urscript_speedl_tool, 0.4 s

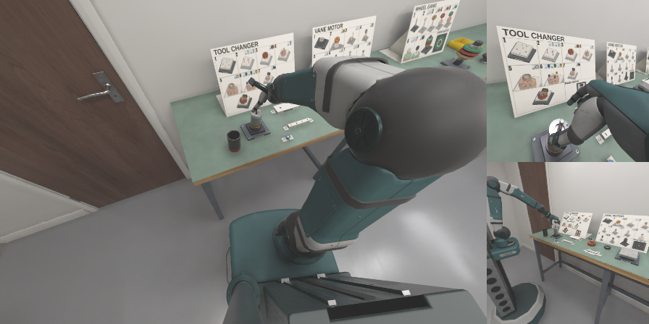R 63 463 572, -44 87 21, 43 0 90, 45, tips 15 6 125, 15 88 125, 6 44 74. Base. Camera 1483, 0 85 52, 100 0 0

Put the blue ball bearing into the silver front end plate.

speedl(in_tool([-0.125, 0.007, -0.098, -0.14, -0.02, 0.23]), a=5)
rq_move(182)
set_thumb([-0.001, 0.028, 0.001])
set_index([-0.001, -0.037, -0.001])
set_middle([0.000, 0.000, 0.000])
set_base([0.000, 0.000, 0.000])
